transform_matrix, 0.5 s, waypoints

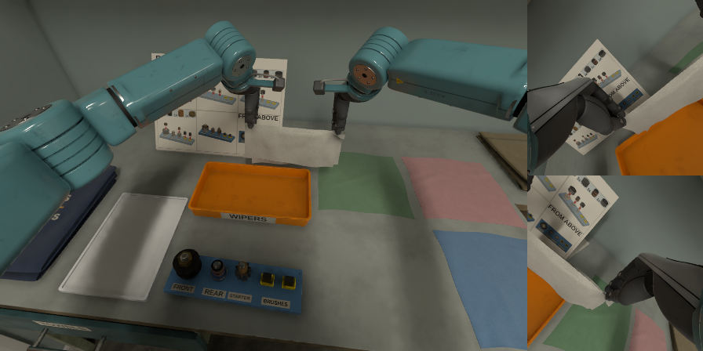R 691 -105 199, 0 0 -100, 100 -1 0, 0, tips 13 39 125, 22 47 125, 3 49 125. L 691 105 201, 0 0 -100, -100 -1 0, 0, tips 15 -34 124, 21 -46 124, 4 -49 124. Base. Head 7 45. Camera 160 10 540, 71 9 -70, 12 -99 0
right matrix: 0.006 1.000 0.003 0.691 1.000 -0.006 -0.004 -0.105 -0.004 0.003 -1.000 0.199; gripper: 0.000; thumb: 0.013 0.039 0.125; index: 0.022 0.047 0.125; middle: 0.003 0.049 0.125
left matrix: 0.005 -1.000 0.002 0.691 -1.000 -0.005 0.004 0.105 -0.004 -0.002 -1.000 0.201; gripper: 0.000; thumb: 0.015 -0.034 0.124; index: 0.021 -0.046 0.124; middle: 0.004 -0.049 0.124
base: 0.000 0.000 0.000
head: 0.121 0.779

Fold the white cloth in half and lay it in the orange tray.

right matrix: 0.007 1.000 0.003 0.690 1.000 -0.007 -0.004 -0.106 -0.004 0.003 -1.000 0.200; thumb: 0.016 0.052 0.121; index: 0.021 0.043 0.123; middle: 0.004 0.046 0.123
left matrix: 0.005 -1.000 0.003 0.690 -1.000 -0.005 0.005 0.105 -0.005 -0.003 -1.000 0.201; thumb: 0.016 -0.041 0.122; index: 0.020 -0.041 0.122; middle: 0.004 -0.049 0.123
base: 0.012 0.085 0.002
head: 0.123 0.779
